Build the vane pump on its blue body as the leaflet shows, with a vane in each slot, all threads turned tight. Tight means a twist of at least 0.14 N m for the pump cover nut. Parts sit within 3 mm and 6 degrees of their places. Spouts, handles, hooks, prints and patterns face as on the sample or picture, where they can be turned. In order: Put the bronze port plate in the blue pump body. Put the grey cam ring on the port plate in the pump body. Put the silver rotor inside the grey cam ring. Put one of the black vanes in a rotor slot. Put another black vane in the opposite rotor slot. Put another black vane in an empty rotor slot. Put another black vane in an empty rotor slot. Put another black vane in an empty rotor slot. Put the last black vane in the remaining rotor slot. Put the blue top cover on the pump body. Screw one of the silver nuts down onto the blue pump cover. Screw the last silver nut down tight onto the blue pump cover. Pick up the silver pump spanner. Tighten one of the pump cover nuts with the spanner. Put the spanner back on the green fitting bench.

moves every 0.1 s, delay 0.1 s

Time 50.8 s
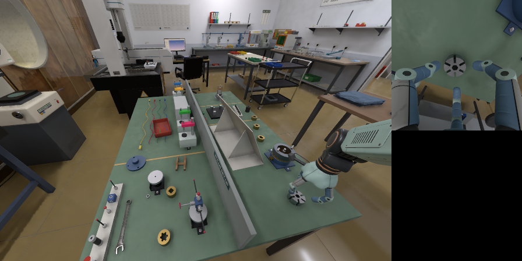C538 R606628314500600501599500512069t500457647i537521646m463521646e560517255

hold
hold
hold
R500505500499500500500
R500510500
R500514500
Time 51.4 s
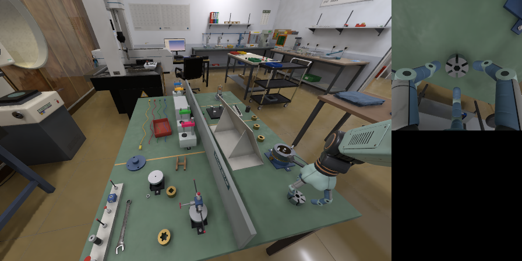C538 R606630313500600499599500512069t500457647i537521646m463521646e561518257

R500515500
R500513500
R501509501
R500505500
hold
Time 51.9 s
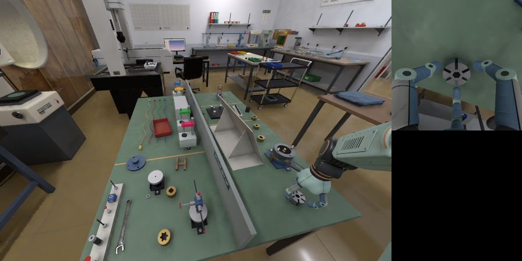C538 R606636313500600499599500512069t500457647i537521646m463521646e563519260

R500500500
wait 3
Rt500505500i496498500m504497500
hold
Rt500505500m504498500
Rt500505500i496498500m504498500
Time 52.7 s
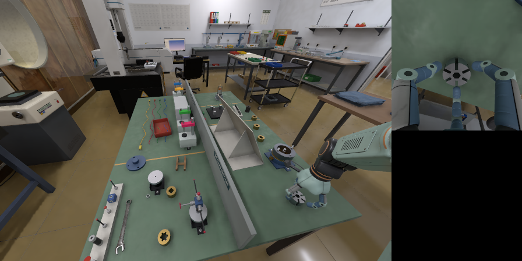C538 R606636313500600499599500512062t500462647i534520646m466519647e563519260

Rt500505500i496498500m504498500
Rt500505500i496498500m504498500
Rt500505500i496498500m504498500
Rt500499500i497498500m504498500
Rt500504499i496498499m504497499
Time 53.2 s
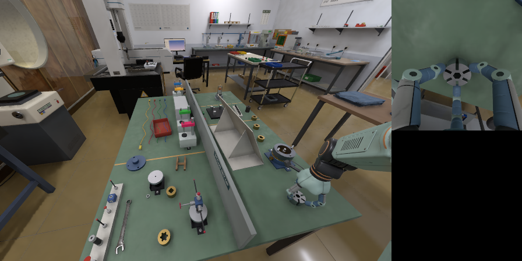C538 R606636313500600499599500512051t500467647i529517646m471517647e563519260

Rt500512496i486492495m515491494
Rt500521492i477487490m524486489
Rt500523491i474485488m527484487
hold
Ri475485488
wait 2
R500494500
R500488501
R501479504501499499500
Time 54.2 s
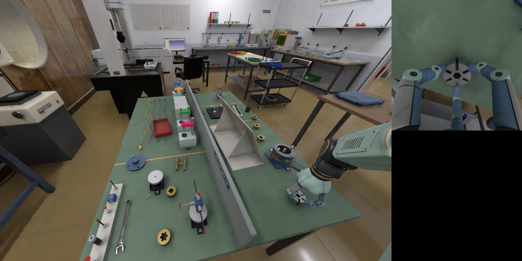C538 R606634313500600499599500512047t500469646i528516646m473516646e563518259

R502470509503497498500
R504464520506493497500
R507463532508489495500
R510467542508487495500
R511472549506485495500
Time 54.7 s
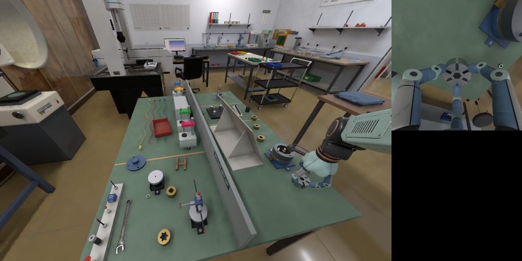C538 R609617328506599511596492527047t500469646i528516646m473516646e560517256

R512478553502484497500
R512484555499483499500
R511493554496483500500
R509499549493485501500
R506504540493487502500
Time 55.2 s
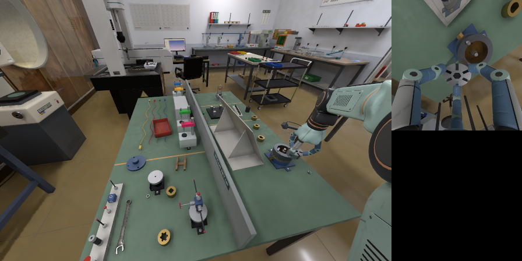C538 R615610356504600507583493555047t500469646i528516646m473516646e571529276

R504506531494490503500
R502505521496493502500
R501503514498496501500m525483487
R500501507
R500500502500500500500
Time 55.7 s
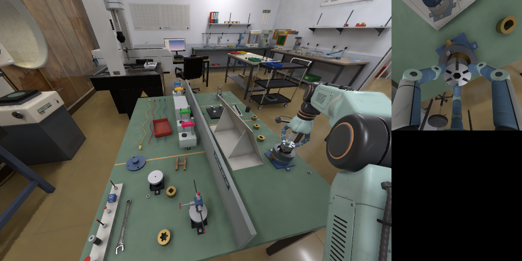C538 R616614366500600499576501565047t500469646i528516646m473516646e577541289

hold
hold
R500502499
R499505499500499500500
R499507499
R500508499
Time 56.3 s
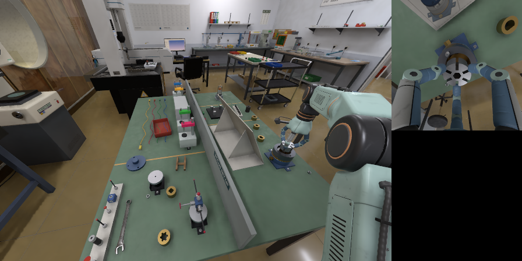C538 R616615366500600499576501565047t500469646i528516646m472516646e577541289

R500506500
R500504500
R500503500
hold
R500500500
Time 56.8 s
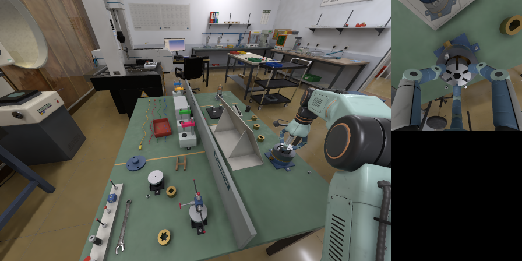C538 R616619366500600499576501565047t500469646i528516646m472516646e577542289

hold
hold
hold
R500502499
R500505499
R500506500
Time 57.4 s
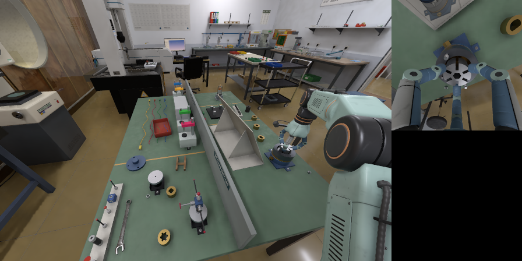C538 R616620366500600499576501565047t500469646i528517646m472516646e577542290

R500506500
hold
hold
hold
R500500500t500511496i487491495m513491495
Rt500501500i499500500m501500500
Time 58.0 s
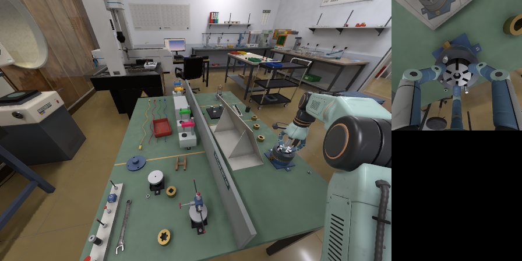C538 R616622366500600499576501565047t500469646i528516646m472516646e577542290

Rt500498500i502501500m498501500
Rt500496500i503502500m497502500
Rt500495500i504502500m496502500
Rt500495500m496502500
hold
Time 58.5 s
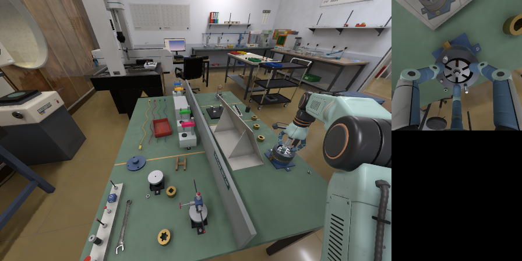C538 R616622366500600499576501565057t500464646i532519646m469518646e577542290

hold
hold
hold
R500494500t500511500i490494500m510494500
R500486499
R500475498502500499500t500512500i490494500m510494500
